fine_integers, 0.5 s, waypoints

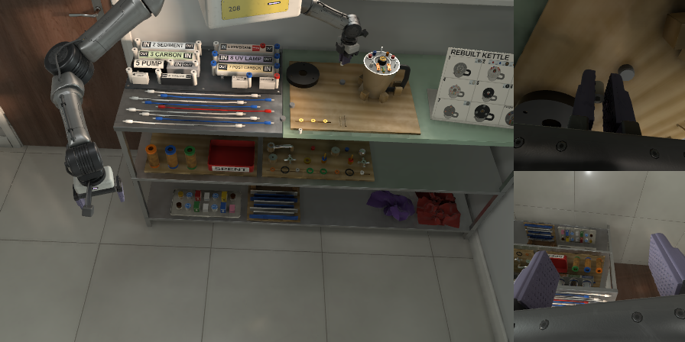R 491 -539 365, 0 0 -100, 0 -100 0, 94. L -179 489 101, 0 1 -100, 98 22 0, 12. Base. Camera 1278 -337 1456, -57 17 -80, 26 97 2
49051,-53939,36484,31413,1,9,9400,-17865,48853,10085,-19617,-24493,-71,1242,0,0,0

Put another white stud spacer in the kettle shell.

49030,-53937,36485,31417,-2,8,9400,-11617,54353,23764,-19650,-24534,12,987,-5,-7,1
